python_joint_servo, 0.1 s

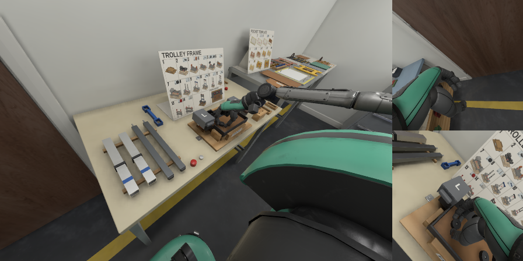R joints 65 119 -73 114 124 -34 -38, 388 -495 826, 0 0 -100, 95 31 0, 21, tips 15 30 124, 24 66 125, 6 66 125, -10 40 66, -21 39 60. L joints -34 61 71 127 65 -86 33, 391 497 929, 0 0 -100, -90 -44 0, 31, tips 15 -24 125, 24 -70 125, 6 -70 125, -10 -40 66, -21 -39 60. Torso joints 158. Base. Head -42 34. Camera 169 -60 1200, 46 -55 -69, -65 -74 16
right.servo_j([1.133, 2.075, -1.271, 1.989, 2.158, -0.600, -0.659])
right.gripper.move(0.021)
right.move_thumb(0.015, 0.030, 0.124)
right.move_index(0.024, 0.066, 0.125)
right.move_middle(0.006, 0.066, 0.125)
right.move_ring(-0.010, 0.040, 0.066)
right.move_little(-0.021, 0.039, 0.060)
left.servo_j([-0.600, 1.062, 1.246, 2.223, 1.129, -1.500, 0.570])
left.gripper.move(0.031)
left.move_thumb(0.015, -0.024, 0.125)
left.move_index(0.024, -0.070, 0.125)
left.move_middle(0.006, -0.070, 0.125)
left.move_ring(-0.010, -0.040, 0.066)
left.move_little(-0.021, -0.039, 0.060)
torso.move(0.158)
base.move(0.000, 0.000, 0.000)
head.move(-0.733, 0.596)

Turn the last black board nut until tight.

right.servo_j([0.997, 2.127, -1.194, 2.057, 2.032, -0.471, -0.372])
right.gripper.move(0.002)
right.move_thumb(0.017, 0.050, 0.117)
right.move_index(0.023, 0.057, 0.122)
right.move_middle(0.006, 0.058, 0.121)
right.move_ring(-0.010, 0.040, 0.063)
right.move_little(-0.021, 0.039, 0.057)
left.servo_j([-0.600, 1.062, 1.246, 2.222, 1.129, -1.498, 0.570])
left.move_thumb(0.015, -0.023, 0.125)
left.move_ring(-0.009, -0.040, 0.066)
